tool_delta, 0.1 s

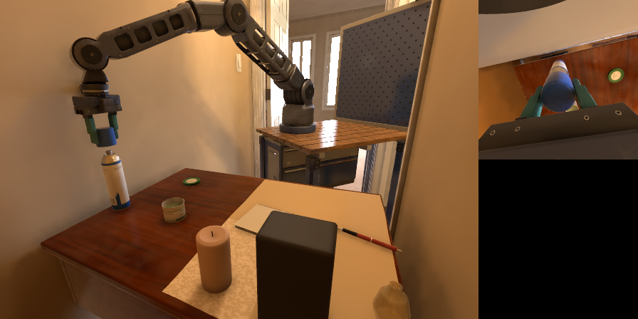R -411 123 662, -6 100 3, 43 0 90, 54. Camera 361, -1 31 95, 100 5 0

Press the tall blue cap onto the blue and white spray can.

R500500501500500500498
